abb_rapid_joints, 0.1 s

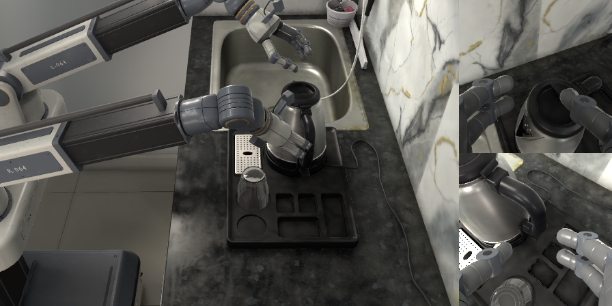R joints 5 109 222 30 -80 45, 775 -120 209, 49 44 -75, 67 -75 0, 44, tips 0 -32 145, 12 29 146, -12 29 146. L joints 1 113 200 29 -62 58, 804 80 287, 74 -42 -53, -49 -87 1, 46, tips 0 34 145, 12 -30 146, -12 -30 146. Torso joints 550. Camera 657 -992 1008, -1 72 -69, 100 1 -2
T_ROB_R: MoveAbsJ [5.5,109.4,222.5,29.8,-79.9,45.4], vmax, fine, tool0;
T_ROB_R: g_MoveTo 44.4;
T_ROB_R: Set_thumb [0.0,-32.3,145.0];
T_ROB_R: Set_index [11.5,29.2,146.2];
T_ROB_R: Set_middle [-11.5,29.2,146.2];
T_ROB_L: MoveAbsJ [1.2,112.7,200.2,29.3,-62.1,58.2], vmax, fine, tool0;
T_ROB_L: g_MoveTo 46.1;
T_ROB_L: Set_thumb [0.0,33.7,145.2];
T_ROB_L: Set_index [11.5,-29.5,146.2];
T_ROB_L: Set_middle [-11.5,-29.5,146.2];
Set_torso [549.5];

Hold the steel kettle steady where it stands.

T_ROB_R: MoveAbsJ [5.5,109.4,222.0,29.8,-79.8,45.3], vmax, fine, tool0;
T_ROB_R: g_MoveTo 50.2;
T_ROB_R: Set_thumb [0.0,-34.2,145.7];
T_ROB_R: Set_index [11.5,33.4,146.7];
T_ROB_R: Set_middle [-11.5,33.4,146.7];
T_ROB_L: MoveAbsJ [1.2,112.7,199.6,29.4,-62.0,58.0], vmax, fine, tool0;
T_ROB_L: g_MoveTo 49.4;
T_ROB_L: Set_thumb [0.0,34.0,145.9];
T_ROB_L: Set_index [11.5,-32.9,146.7];
T_ROB_L: Set_middle [-11.5,-32.9,146.7];
